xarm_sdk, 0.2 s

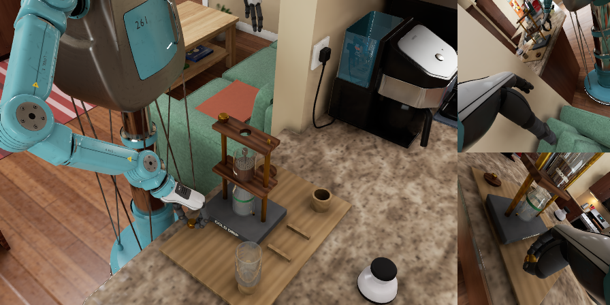R 371 -294 59, 0 0 -100, 96 28 0, 16, tips 15 30 124, 21 60 125, 4 62 125. L 200 510 244, 0 0 -100, -64 77 0, 96, tips 15 12 123, 21 -106 124, 4 -106 125. Base. Camera 772 -912 938, -32 68 -66, 91 42 -1
right.set_servo_cartesian([370.9, -294.2, 59.0, 180.0, 0.0, 106.1])
right.set_gripper_position(146)
right.move_thumb(15.3, 30.0, 123.5)
right.move_index(20.8, 60.5, 125.3)
right.move_middle(3.9, 62.5, 125.1)
left.set_servo_cartesian([200.1, 509.6, 243.7, 179.9, 0.0, -140.0])
left.set_gripper_position(850)
left.move_thumb(15.2, 12.0, 123.1)
left.move_index(21.2, -105.7, 124.2)
left.move_middle(4.1, -106.2, 125.3)
base.move(0.0, 0.0, 0.0)

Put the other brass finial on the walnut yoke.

right.set_servo_cartesian([385.0, -300.9, 102.0, 180.0, 0.0, 108.1])
right.set_gripper_position(14)
right.move_thumb(15.3, 41.0, 121.5)
right.move_index(20.8, 53.5, 123.3)
right.move_middle(3.9, 58.4, 124.1)
base.move(0.0, -0.1, 0.0)
